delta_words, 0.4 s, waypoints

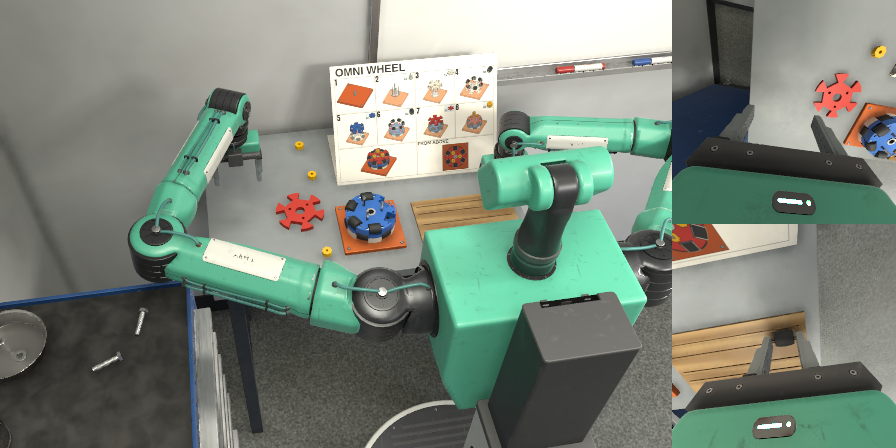R 414 1325 1229, 1 100 0, 99 -1 17, 35. L -215 1206 1164, 0 100 -1, 99 0 17, 85. Base. Camera 1362, 1 76 65, 100 -1 0

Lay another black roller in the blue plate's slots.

R down 1 tipaway 0 close 22 L right 0 B500500500
